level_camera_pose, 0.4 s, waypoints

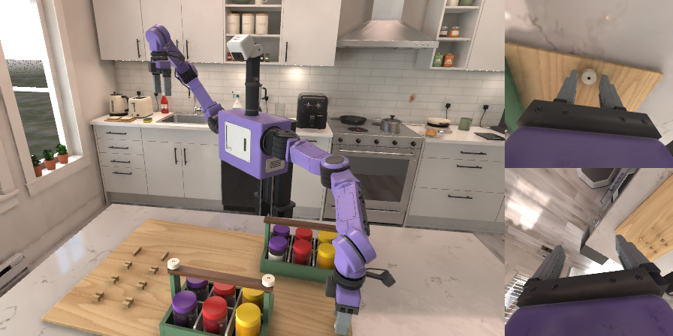R -369 162 1274, 0 100 0, 61 0 -79, 94. L 229 603 544, 0 100 1, -22 1 -98, 41. Base. Camera 1564, 1 36 93, 100 -2 0
R408540569500600500561500421094 L557651386500600501478501402041 B500500500

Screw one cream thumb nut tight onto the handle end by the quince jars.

L557655386500600500478500402041
